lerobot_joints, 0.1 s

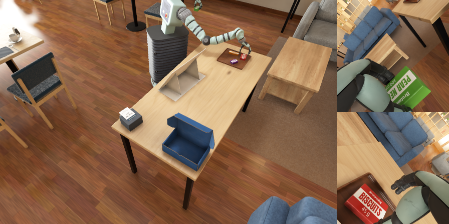R joints 33 53 27 70 53 -96 46, 523 -661 79, 0 0 -100, 72 -69 0, 68, tips 12 -1 105, 18 79 105, 3 80 105. L joints 37 61 -6 132 109 -102 39, 428 206 155, 0 0 -100, -64 76 0, 43, tips 13 -5 104, 18 -60 105, 3 -61 105. Torso joints 177. Base. Camera -712 -2042 1195, 21 62 -76, 94 -33 -1
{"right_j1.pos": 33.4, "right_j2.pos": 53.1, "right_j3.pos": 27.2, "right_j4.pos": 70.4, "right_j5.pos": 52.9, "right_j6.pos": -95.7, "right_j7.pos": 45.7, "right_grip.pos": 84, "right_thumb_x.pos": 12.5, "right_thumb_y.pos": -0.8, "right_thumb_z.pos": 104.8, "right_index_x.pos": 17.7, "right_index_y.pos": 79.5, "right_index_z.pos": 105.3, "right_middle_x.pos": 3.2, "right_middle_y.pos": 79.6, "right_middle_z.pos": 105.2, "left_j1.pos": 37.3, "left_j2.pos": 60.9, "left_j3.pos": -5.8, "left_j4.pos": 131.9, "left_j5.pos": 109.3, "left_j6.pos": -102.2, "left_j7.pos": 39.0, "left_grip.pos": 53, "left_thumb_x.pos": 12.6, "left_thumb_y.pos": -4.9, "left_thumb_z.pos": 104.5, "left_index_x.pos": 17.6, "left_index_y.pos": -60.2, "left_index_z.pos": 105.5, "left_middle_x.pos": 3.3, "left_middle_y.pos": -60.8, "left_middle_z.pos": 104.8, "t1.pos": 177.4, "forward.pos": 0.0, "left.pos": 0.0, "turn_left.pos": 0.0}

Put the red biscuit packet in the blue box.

{"right_j1.pos": 34.0, "right_j2.pos": 51.4, "right_j3.pos": 24.7, "right_j4.pos": 67.3, "right_j5.pos": 49.5, "right_j6.pos": -90.0, "right_j7.pos": 44.4, "right_grip.pos": 84, "right_thumb_x.pos": 12.6, "right_thumb_y.pos": -1.5, "right_thumb_z.pos": 104.8, "right_index_x.pos": 17.7, "right_index_y.pos": 79.4, "right_index_z.pos": 105.3, "right_middle_x.pos": 3.2, "right_middle_y.pos": 79.8, "right_middle_z.pos": 105.2, "left_j1.pos": 37.4, "left_j2.pos": 61.0, "left_j3.pos": -5.7, "left_j4.pos": 132.0, "left_j5.pos": 109.4, "left_j6.pos": -102.2, "left_j7.pos": 39.2, "left_grip.pos": 35, "left_thumb_x.pos": 13.8, "left_thumb_y.pos": -22.0, "left_thumb_z.pos": 103.4, "left_index_x.pos": 17.7, "left_index_y.pos": -49.7, "left_index_z.pos": 102.5, "left_middle_x.pos": 3.5, "left_middle_y.pos": -55.2, "left_middle_z.pos": 103.1, "t1.pos": 177.4, "forward.pos": 0.0, "left.pos": 0.1, "turn_left.pos": 0.0}
